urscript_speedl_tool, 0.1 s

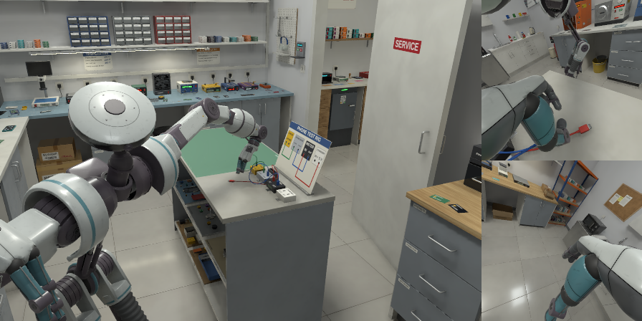R -342 423 450, 0 100 0, 92 0 -39, 119, tips 21 -14 152, 30 130 154, 6 130 155. L -8 851 1918, -30 95 4, 18 2 98, 12, tips 24 -35 133, 26 -81 135, 8 -55 93. Base. Camera 1825, 0 38 93, 100 0 0

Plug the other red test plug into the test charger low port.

speedl(in_tool([0.000, 0.000, 0.000, 0.00, 0.00, 0.00]), a=5) # right
rq_move(0) # right
set_thumb([0.000, 0.000, 0.000]) # right
set_index([0.000, 0.000, 0.000]) # right
set_middle([0.000, 0.000, 0.000]) # right
speedl(in_tool([-0.006, 0.007, 0.017, 0.00, 0.00, 0.00]), a=5) # left
rq_move(230) # left
set_thumb([0.000, 0.000, 0.000]) # left
set_index([0.000, 0.000, 0.000]) # left
set_middle([0.000, 0.000, 0.000]) # left
set_base([0.000, 0.000, 0.00])
